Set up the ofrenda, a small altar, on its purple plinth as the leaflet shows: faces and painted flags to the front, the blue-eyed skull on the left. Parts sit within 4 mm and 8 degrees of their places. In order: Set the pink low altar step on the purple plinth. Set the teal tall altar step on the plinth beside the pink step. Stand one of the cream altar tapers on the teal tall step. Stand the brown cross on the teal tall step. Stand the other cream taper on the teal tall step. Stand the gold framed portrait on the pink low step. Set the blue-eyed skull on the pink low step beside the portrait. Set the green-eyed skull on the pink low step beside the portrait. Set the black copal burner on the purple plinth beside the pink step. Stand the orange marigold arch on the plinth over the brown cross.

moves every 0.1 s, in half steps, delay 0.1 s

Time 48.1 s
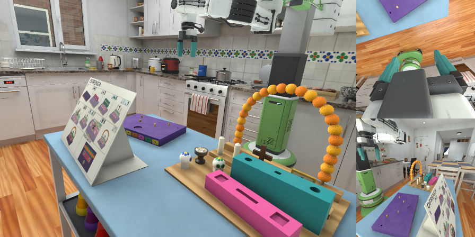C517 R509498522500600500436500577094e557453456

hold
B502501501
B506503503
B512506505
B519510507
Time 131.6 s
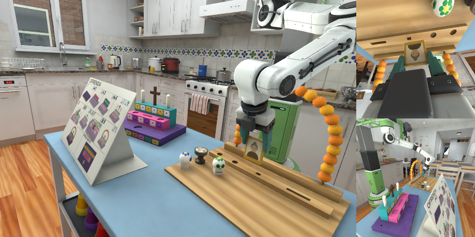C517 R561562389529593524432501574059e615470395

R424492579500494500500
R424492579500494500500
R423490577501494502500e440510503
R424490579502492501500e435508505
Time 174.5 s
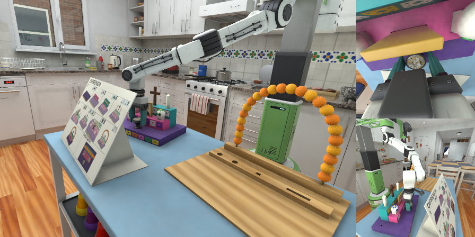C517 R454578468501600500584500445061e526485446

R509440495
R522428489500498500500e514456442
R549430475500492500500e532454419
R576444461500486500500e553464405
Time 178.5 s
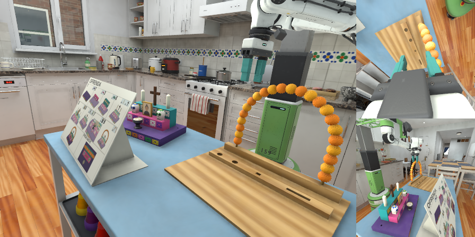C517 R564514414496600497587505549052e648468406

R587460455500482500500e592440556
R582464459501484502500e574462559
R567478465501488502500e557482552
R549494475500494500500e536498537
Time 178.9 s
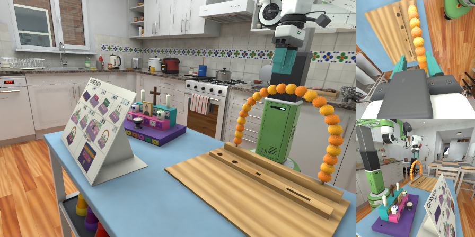C517 R583506405495600496579506561052e667458419

R527510486e516506520
R511516495500498500500
R502514499
hold
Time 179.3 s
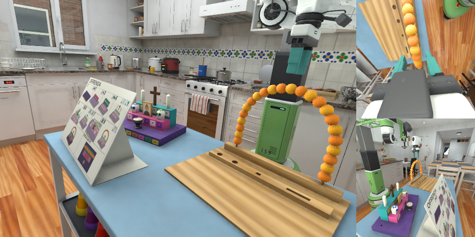C517 R591507402495600497577506563052e672459425

hold
hold
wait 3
R498512499
R495524497
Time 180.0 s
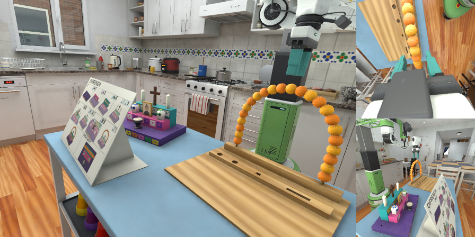C517 R591507402495600496577506564052e672459425

R495536497
R496542499
R498542499
R498538499
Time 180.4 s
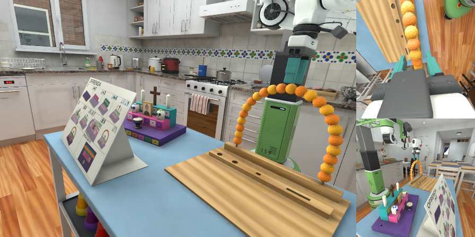C517 R590515401495600497577506564052e672464425

R498532499
R500524500
R500510500
R500502500
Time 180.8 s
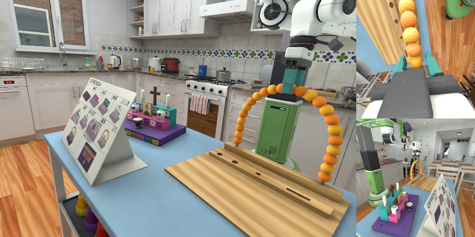C517 R589522401495600497577506564052e671468426

hold
R500500500500500500460
R500500500502500499460
R500500500500500500460
hold
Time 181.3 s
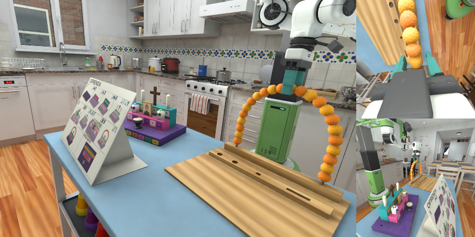C517 R589522401495600497577505564052e671469426

R501498502500500500460
R500498500500500500460
hold
hold
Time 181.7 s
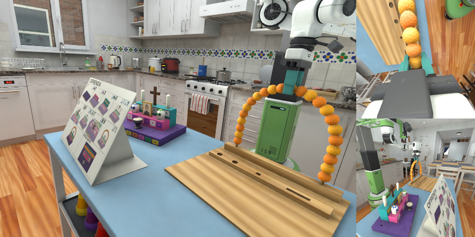C517 R589522401495600497577506564030e671469426

hold
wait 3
Re499510502
Re495526506
Re493546511
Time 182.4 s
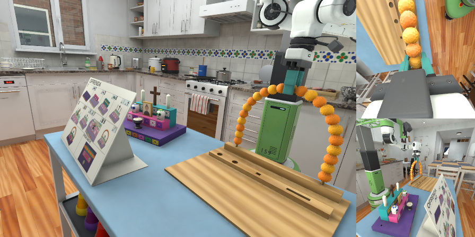C517 R589522401495600497577506564030e671469426

R500500500500500500500e490544509
Re495524506
hold
hold
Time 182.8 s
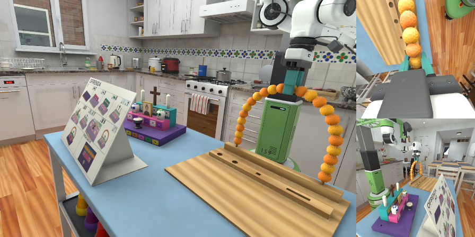C517 R589522401496600497577505564030e669477428

R501482502
R501462504e505458488
R500438506e509428481
R497420509e504424478
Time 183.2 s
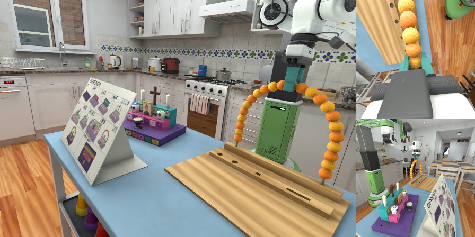C517 R589520401495600497577506564030e670473427

R482416524e491416471
R465426544e479418465
R444452563500498500500e452454450
R431478575502496499500e425518437
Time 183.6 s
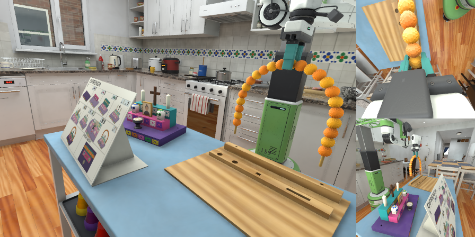C517 R585502406496600497577506564030e669455420

R424494581502496499500e400544430
R423500584502496499500e383540431
R423502584502496499500e374520435
R422504582502496499500
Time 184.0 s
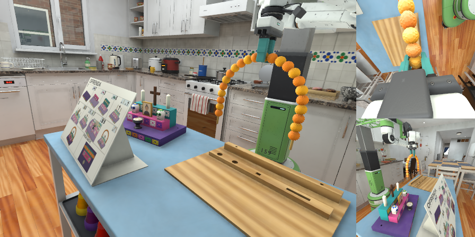C517 R569499423496600497575505566030e649460405

R421504584502494499500
R421504584500494500500
R423502584500494500500
R423502584502494499500e350464486
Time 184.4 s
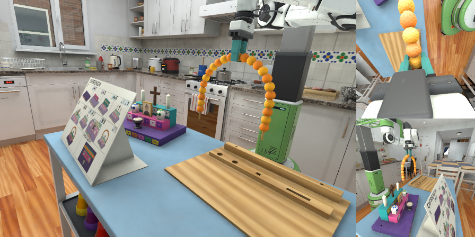C517 R552500440497600497572504569030e618460394

R422502582502494499500e351450503
R422502582502494499500e353462519
R421502584502494499500e359484530
R421504584502492499500e366494540
